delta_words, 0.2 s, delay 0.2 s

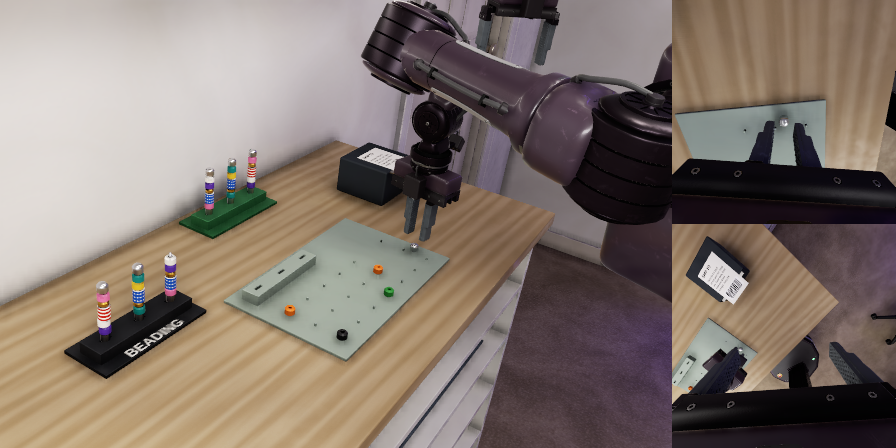R 348 301 1259, 0 100 0, 97 0 24, 110. L 207 580 1089, 0 100 0, 74 0 -68, 23. Base. Camera 1509, 5 47 88, 99 -11 0

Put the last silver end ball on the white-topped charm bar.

R right 0 L right 1 down 19 B500500500
